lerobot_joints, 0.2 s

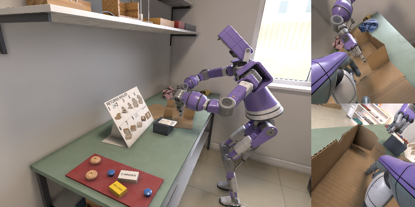R joints 99 34 -96 82 109 -46 -57, 502 -39 812, 1 1 -100, -1 100 1, 76, tips 15 -16 121, 15 105 124, 6 44 74, -10 40 66. L joints 72 50 -42 85 102 -79 -69, 499 210 887, 1 -12 -99, -3 99 -12, 31, tips 16 -15 107, 16 -78 108, 6 -44 75, -10 -40 66. Torso joints 423. Base. Camera 431 1452 1410, 20 -92 -34, -98 -22 2
{"right_j1.pos": 98.7, "right_j2.pos": 33.8, "right_j3.pos": -96.0, "right_j4.pos": 82.4, "right_j5.pos": 109.0, "right_j6.pos": -46.2, "right_j7.pos": -56.6, "right_grip.pos": 79, "right_thumb_x.pos": 15.4, "right_thumb_y.pos": -16.4, "right_thumb_z.pos": 121.1, "right_index_x.pos": 15.0, "right_index_y.pos": 105.0, "right_index_z.pos": 123.8, "right_middle_x.pos": 6.0, "right_middle_y.pos": 43.5, "right_middle_z.pos": 74.3, "right_ring_x.pos": -10.1, "right_ring_y.pos": 40.1, "right_ring_z.pos": 65.7, "left_j1.pos": 71.5, "left_j2.pos": 49.9, "left_j3.pos": -42.2, "left_j4.pos": 84.7, "left_j5.pos": 102.4, "left_j6.pos": -79.2, "left_j7.pos": -68.8, "left_grip.pos": 32, "left_thumb_x.pos": 15.7, "left_thumb_y.pos": -15.0, "left_thumb_z.pos": 107.1, "left_index_x.pos": 16.2, "left_index_y.pos": -77.9, "left_index_z.pos": 107.9, "left_middle_x.pos": 6.1, "left_middle_y.pos": -43.9, "left_middle_z.pos": 74.7, "left_ring_x.pos": -9.8, "left_ring_y.pos": -40.2, "left_ring_z.pos": 65.9, "t1.pos": 422.8, "forward.pos": 0.0, "left.pos": 0.0, "turn_left.pos": 0.0}

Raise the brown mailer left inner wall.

{"right_j1.pos": 97.1, "right_j2.pos": 33.1, "right_j3.pos": -96.3, "right_j4.pos": 80.4, "right_j5.pos": 109.1, "right_j6.pos": -46.0, "right_j7.pos": -58.5, "right_grip.pos": 64, "right_thumb_x.pos": 13.4, "right_thumb_y.pos": -3.7, "right_thumb_z.pos": 123.9, "right_index_x.pos": 16.1, "right_index_y.pos": 91.5, "right_index_z.pos": 126.6, "right_middle_x.pos": 6.0, "right_middle_y.pos": 43.5, "right_middle_z.pos": 73.7, "right_ring_x.pos": -10.1, "right_ring_y.pos": 39.8, "right_ring_z.pos": 64.9, "left_j1.pos": 68.3, "left_j2.pos": 51.0, "left_j3.pos": -42.4, "left_j4.pos": 81.0, "left_j5.pos": 104.9, "left_j6.pos": -83.6, "left_j7.pos": -77.5, "left_grip.pos": 32, "left_thumb_x.pos": 15.9, "left_thumb_y.pos": -15.0, "left_thumb_z.pos": 106.9, "left_index_x.pos": 16.2, "left_index_y.pos": -78.1, "left_index_z.pos": 107.9, "left_middle_x.pos": 6.1, "left_middle_y.pos": -43.9, "left_middle_z.pos": 74.7, "left_ring_x.pos": -9.8, "left_ring_y.pos": -40.2, "left_ring_z.pos": 65.8, "t1.pos": 422.0, "forward.pos": -0.1, "left.pos": -0.1, "turn_left.pos": 0.0}
